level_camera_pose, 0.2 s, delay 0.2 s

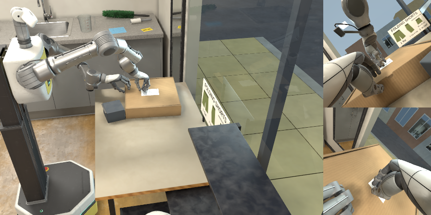R -134 1043 1732, -6 100 -2, 90 6 43, 4, tips 17 40 134, 25 61 135, 7 61 135, -12 62 131. L -240 1058 1747, 62 79 2, -79 62 -3, 30, tips 15 -28 134, 25 -73 135, 7 -74 135, -11 -74 131. Base. Camera 1139, 0 57 82, 100 0 0
R466761683494600498590506543004t500500500i500500500m500500500r500500500 L440764687562579502421562497030t500500500i500500500m500500500r500500500 B500500500

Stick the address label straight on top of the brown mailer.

R476759679492600499590507543005 L440764687562579502421562497029m500501500
